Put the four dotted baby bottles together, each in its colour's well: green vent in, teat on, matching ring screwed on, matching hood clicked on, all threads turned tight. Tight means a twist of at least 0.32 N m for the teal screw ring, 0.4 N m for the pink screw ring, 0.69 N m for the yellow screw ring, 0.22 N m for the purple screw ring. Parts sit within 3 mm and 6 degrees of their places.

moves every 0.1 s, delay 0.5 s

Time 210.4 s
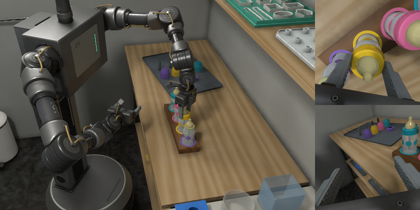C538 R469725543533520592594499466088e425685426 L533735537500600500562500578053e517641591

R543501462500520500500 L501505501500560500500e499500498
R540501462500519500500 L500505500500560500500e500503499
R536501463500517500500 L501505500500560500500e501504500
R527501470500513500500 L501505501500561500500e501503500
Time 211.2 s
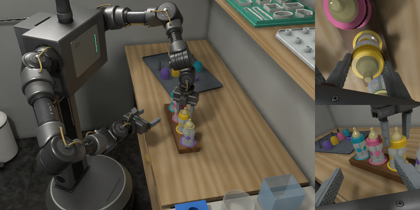C538 R496726523565520574575500434088e421685424 L533735537500600500588500452053e515635589

R501500500 L501505500500560500500e501505500
L501505500500560500500e501503501
L501505500500560500500e500502499
L500505500500560500500e500501500
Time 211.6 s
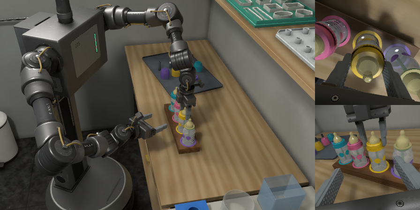C538 R502726516572520567568500427088e419685423 L533735537500600500525500403053e515636589

L500505500500561500500e500501500
L501505500500560500500e501503501
L501505500500560500500e501503501
L500505500500560500500e501503501
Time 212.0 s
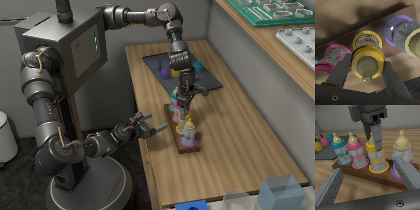C538 R502726516572520566568500426088e419685423 L533735537500600500447500415053e515636589

L500505500500561500500e500501500
L500505500500560500500e501502501
L500505501500560500500e501502501
L500505501500560500500e500500500
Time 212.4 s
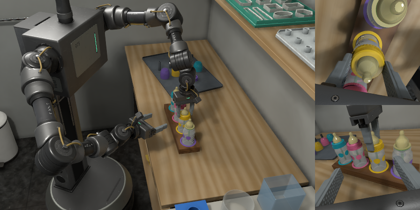C538 R502726516572520566568500426088e419685423 L533735537500600500402500481053e514636588

L500505500500556501500e498497498
L501505500500538501500
L500505500500517500500
L500505500500504500500
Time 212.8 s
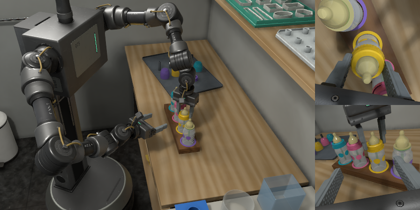C538 R502726516572520567568500426088e419685423 L533735537501600500419500559053e514635588

hold
hold
hold
L500497500500491500500
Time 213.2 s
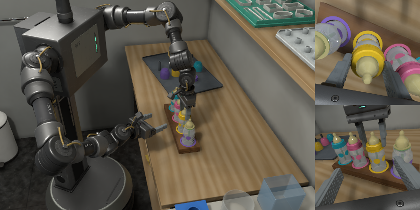C538 R502726516572520567568500426088e419685423 L533735537500600500469500595053e514634588

L500488500500479500500
L500481500500462500500
L499478500500451500500
L495481499500445500500
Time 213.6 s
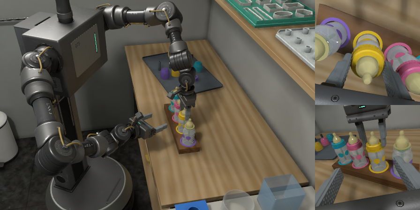C538 R502726516572520567568500426088e419685423 L533735537500600500470500595053e514634588

L492485496500443500500
L489489494500443500500
L487491493500443500500
L486492493500444500500e498500496
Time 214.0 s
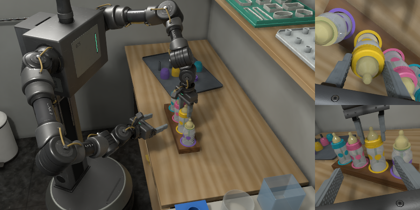C538 R502726516572520567568500426088e419685423 L533731537500600500438500579053e514633589

L486492493500442500500e495493493
L486492493500443500500e495492494
L486493492500442500500e495493494
L486494492500443500500e496495495
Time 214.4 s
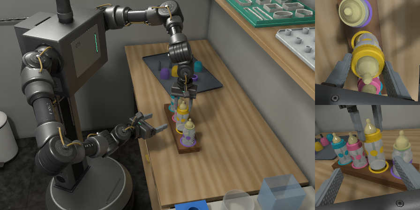C538 R502726516572520567568500426088e419685423 L529725535500600500400500503053e515635591

L486493493500443500500e495494493
L485492493500443500500e494491493
L485492492500443500500e493492492
L483492491500442500500e493493491
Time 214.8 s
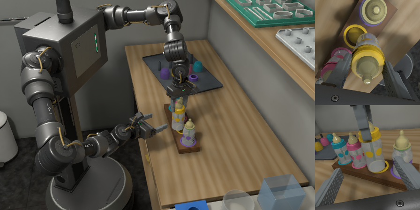C538 R502726516572520567568500426088e419685423 L524722532500600500421500439053e514633590

L482492491500445500500e493494491
L483492491500461500500e491490490
L486493493500479501500e493492493
L492496496500492501500
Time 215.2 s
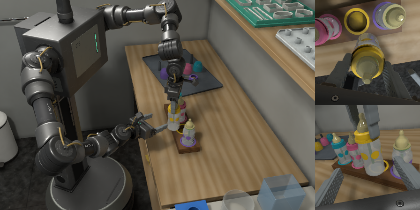C538 R502726516572520567568500426088e419685423 L519719529500600500487500401053e512630587

L497498499
hold
hold
hold
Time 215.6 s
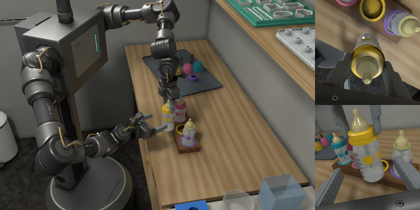C538 R502726516572520567568500426088e419685423 L512716525500600500548500412053e509627584

hold
R508502508 L499500500500477499500
R517505516500500500484 L500500500500455499500e500501500
R526507523 L500500500500443500500e499498500
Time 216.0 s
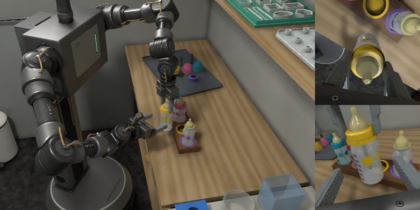C538 R502726516572520567568500426088e419685423 L511715524500600500552500415053e509626583

R529508525 L501500501500442500500e499498500
R524506522 L499500500500442500500e500500500
R517504516 L499500500500445500500e500500500
R508502507 L499499500500464500500
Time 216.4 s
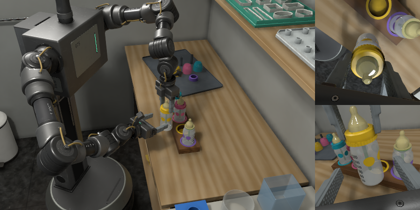C538 R504726518572520567568500427088e420685424 L511715524500600500567500426053e509627583

hold
hold
R499500500500500500460
R500500500500500500460
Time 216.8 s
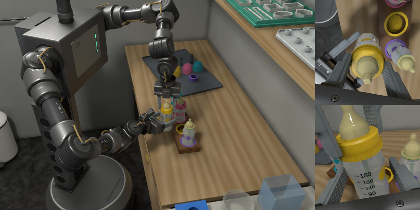C538 R514729527572520567568501427072e432690431 L511716524500600500600500495053e509626582

R500500500500500500460
hold
R500499500500500500460
R500499500500500500490
R500499500500500500490 L500500501500503500500
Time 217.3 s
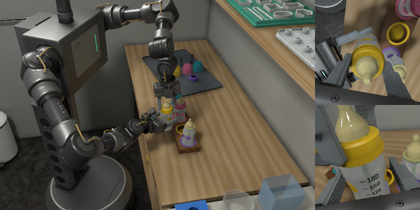C538 R515729528572520567568501427072e434690433 L511715524500600500598500517053e509627582

R500500500500500500490 L500500501500522500500
L500500501500543500500
L500500500500556500500e493486497
L500500500501559500500
